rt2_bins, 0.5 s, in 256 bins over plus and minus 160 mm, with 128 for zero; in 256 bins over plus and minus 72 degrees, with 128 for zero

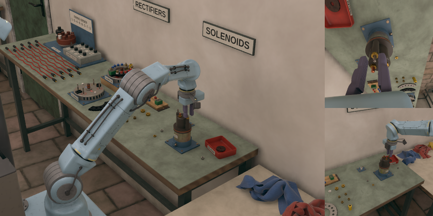R 649 54 169, -1 -1 -100, -100 4 1, 21. Camera -399 -1164 1080, 53 70 -48, 79 -61 -1

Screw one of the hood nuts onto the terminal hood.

0 125 84 90 128 128 127 181
